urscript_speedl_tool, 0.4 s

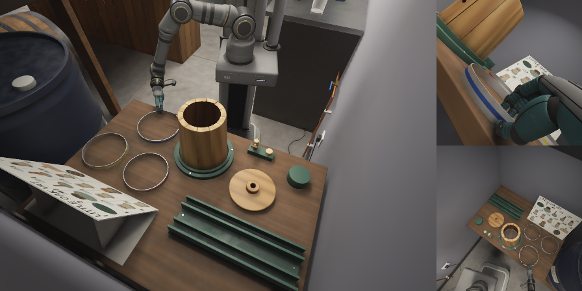R -256 761 817, 6 80 -60, 7 -60 -80, 11, tips 13 30 103, 20 54 105, 5 53 105. Base. Camera 1557, 1 78 63, 100 -2 0

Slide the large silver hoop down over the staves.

speedl(in_tool([-0.001, 0.000, 0.000, 0.00, 0.00, 0.00]), a=5)
rq_move(244)
set_thumb([-0.001, 0.010, 0.000])
set_index([0.000, -0.008, 0.000])
set_middle([0.000, -0.006, 0.000])
set_base([0.000, 0.000, 0.000])
